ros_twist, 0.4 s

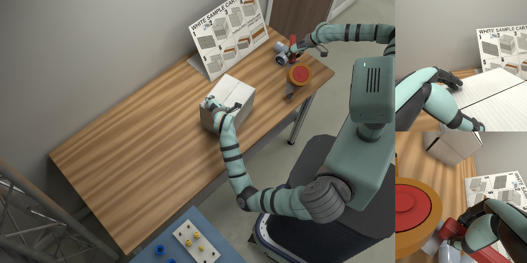R 424 -474 118, 13 -17 -98, 81 59 1, 16, tips 13 24 104, 17 53 105, 3 53 105. L 556 -29 188, -1 -67 -74, -99 9 -8, 72, tips 13 3 104, 18 -81 105, 4 -81 105. Base. Camera 148 694 1419, 29 -40 -87, -84 -54 -4

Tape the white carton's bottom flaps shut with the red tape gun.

right_twist: {linear: {x: 0.029, y: 0.074, z: 0.053}, angular: {x: -0.27, y: -0.26, z: 0.51}}
right_gripper: {position: 0.001}
right_thumb: {thumb_x: 0.000, thumb_y: 0.000, thumb_z: 0.000}
right_index: {index_x: 0.000, index_y: 0.000, index_z: 0.000}
right_middle: {middle_x: 0.000, middle_y: 0.000, middle_z: 0.000}
left_twist: {linear: {x: 0.000, y: 0.000, z: 0.000}, angular: {x: 0.00, y: 0.00, z: 0.00}}
left_gripper: {position: 0.068}
left_thumb: {thumb_x: 0.000, thumb_y: 0.000, thumb_z: 0.000}
left_index: {index_x: 0.000, index_y: 0.000, index_z: 0.000}
left_middle: {middle_x: 0.000, middle_y: 0.000, middle_z: 0.000}
cmd_vel: {linear: {x: 0.000, y: 0.000}, angular: {z: 0.000}}
